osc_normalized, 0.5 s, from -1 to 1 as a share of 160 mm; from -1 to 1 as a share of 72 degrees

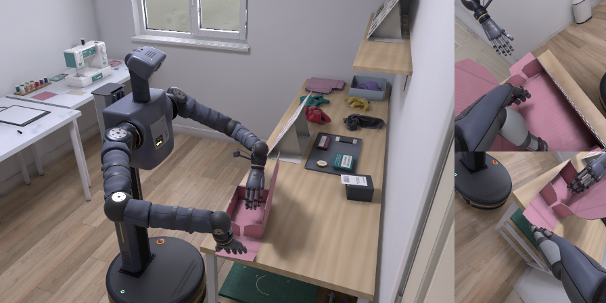R 566 -389 98, 18 -35 -92, -11 92 -37, 29, tips 55 104 74, 26 144 97, 5 153 102, -17 144 97, -40 123 85. L 516 44 73, 0 0 -100, -12 99 0, 90, tips 15 5 124, 21 -99 125, 4 -99 125, -13 -99 122, -28 -99 105. Base. Camera 906 -1247 1085, -31 81 -50, 93 36 -1

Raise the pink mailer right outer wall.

[-0.011, 0.065, -0.443, 0.029, 0.002, 0.006, 0.40, 0.000, 0.000, 0.000, 0.000, 0.000, 0.000, 0.000, 0.000, 0.000, 0.000, 0.000, 0.000, 0.000, 0.000, 0.000, 0.000, -0.008, -0.404, 0.000, 0.000, 0.000, -0.87, 0.000, 0.000, 0.000, 0.000, 0.000, 0.000, 0.000, 0.000, 0.000, 0.000, 0.000, 0.000, 0.000, 0.000, 0.000, 0.000, 0.000, 0.000]
